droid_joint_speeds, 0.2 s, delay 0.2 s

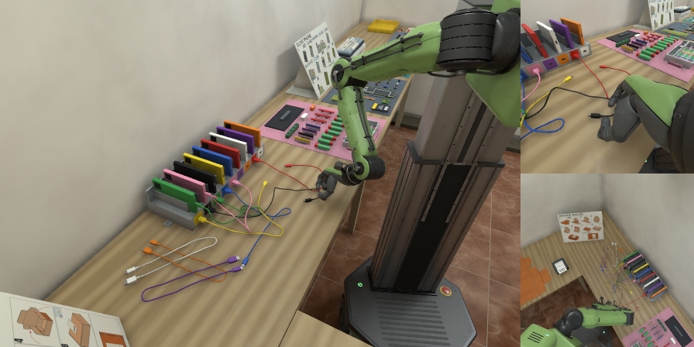R joints -60 33 118 -94 -153, -20 -422 38, 17 -51 -84, -98 -14 -11, 13, tips 17 27 107, 17 67 108, 6 43 74, -10 40 66. Torso joints 816. Base. Camera 811 -511 789, -77 -9 -63, -10 99 -2

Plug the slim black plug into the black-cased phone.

[-0.02, 0.01, -0.03, 0.03, -0.21, 0.86, 0.000, 0.000, 0.000, 0.000, 0.000, 0.000, 0.000, 0.000, 0.000, 0.000, 0.000, 0.000, 0.000, 0.000, 0.000, 0.00]
